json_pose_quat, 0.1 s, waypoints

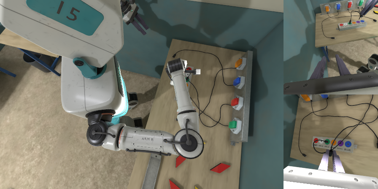R 478 2 142, 33 18 -93, -48 -81 -33, 15. L 347 413 163, 55 -34 -77, -52 -86 0, 40. Base. Camera 234 -310 861, -1 35 -94, 98 -20 -8
{"right": {"position": [0.478, 0.002, 0.142], "rotation": [0.133, -0.943, 0.275, -0.135], "gripper": 0.015}, "left": {"position": [0.347, 0.413, 0.163], "rotation": [0.094, 0.905, -0.251, 0.329], "gripper": 0.040}, "base": [0.000, 0.000, 0.000]}

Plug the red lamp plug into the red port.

{"right": {"position": [0.509, 0.027, 0.144], "rotation": [0.127, -0.948, 0.222, -0.192], "gripper": 0.000}, "left": {"rotation": [0.094, 0.905, -0.251, 0.331]}}
